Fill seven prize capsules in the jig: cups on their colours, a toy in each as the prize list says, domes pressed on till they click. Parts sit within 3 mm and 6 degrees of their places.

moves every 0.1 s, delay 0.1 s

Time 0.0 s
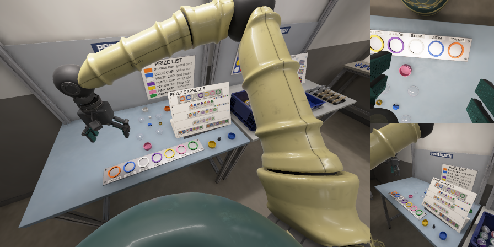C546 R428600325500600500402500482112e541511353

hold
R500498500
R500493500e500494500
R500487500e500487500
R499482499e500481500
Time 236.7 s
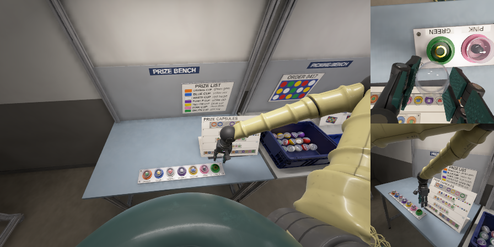C546 R555687345501600500403501524045e647553333

R492525488e491518514
R497512495
R498504498
hold
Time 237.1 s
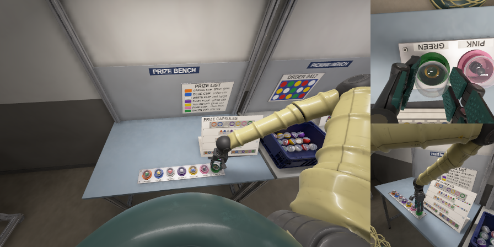C546 R552694342500600500403500524045e644558337

hold
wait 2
R500500500
R500500501
hold
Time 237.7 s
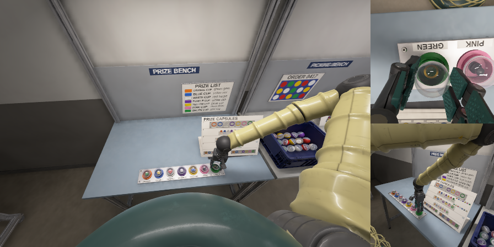C546 R552694342500600500403500524046e644558337

R500500500
R500500499500500500497
hold
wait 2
R500505500500500500492
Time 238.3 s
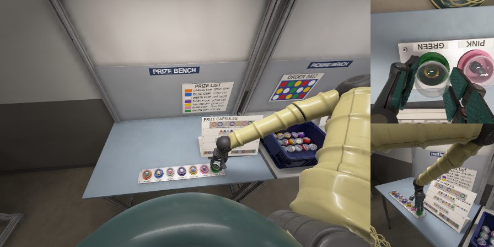C546 R553694342500600500403500524046e644558337

R500510500500500500490
R500510500
R500506500
R500505500
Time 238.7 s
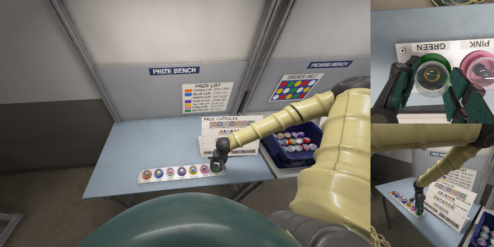C546 R553698342500600500403500524046e643560339

R499506500
R500509500
R500511500
R500511500
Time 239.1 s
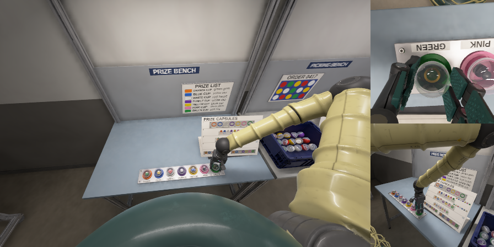C546 R553698343500600500403500524046e642560340

hold
R500506500
R500501500
R500498500e504500497
R500495500
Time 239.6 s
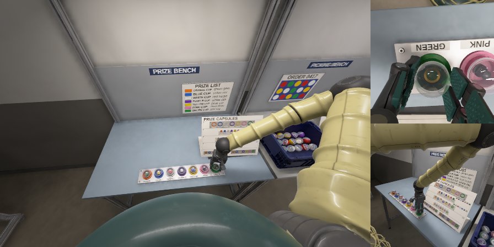C546 R553697342500600500403500524046e643560339

R500494499
hold
hold
hold
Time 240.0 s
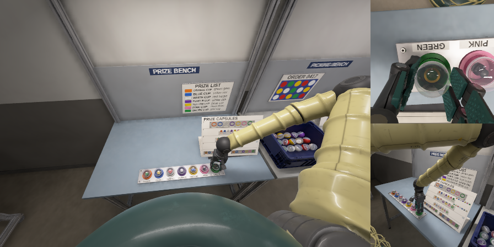C546 R553696342500600500403500524046e643559338

R500502500
R500503499
R500504499
R499503499500500500512
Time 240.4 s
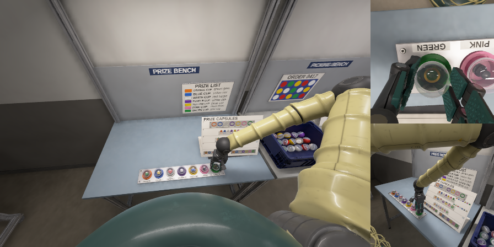C546 R553697342500600500403500524046e643560339

R499502500
hold
R500500500
hold
hold
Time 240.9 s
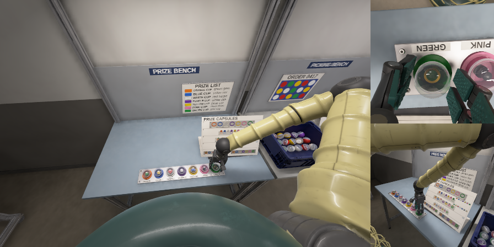C546 R553698342500600500403500524058e643560339

R499491500
R499480500500500500532
R500468499e509482486
R500459499e513477481
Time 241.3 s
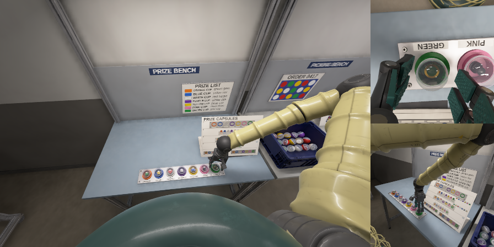C546 R553690342500600500403500524083e645555335

R499455500e514476479
R499457500e511479480
R499466500
R499477500
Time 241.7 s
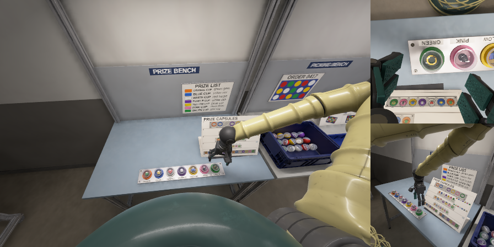C546 R553672342499600500403499524090e651546327

R499489500
hold
hold
R500500500
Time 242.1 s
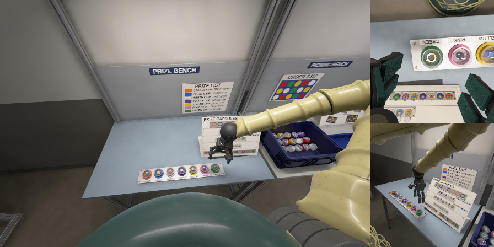C546 R553669342500600500403500524090e651544325

hold
hold
hold
hold
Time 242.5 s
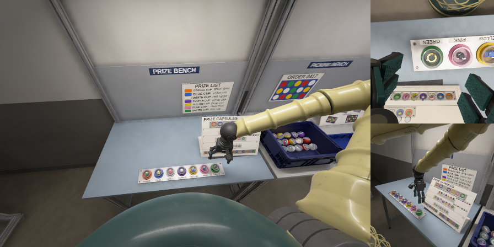C546 R553669342500600500403500524090e652544325

hold
hold
hold
hold
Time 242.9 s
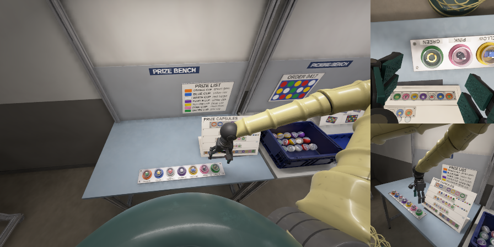C546 R553669342500600500403500524090e651544325

hold
hold
hold
hold
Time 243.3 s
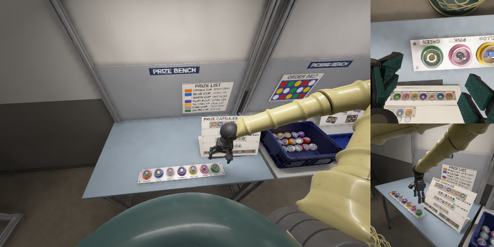C546 R553669342500600500403500524090e651544325

done
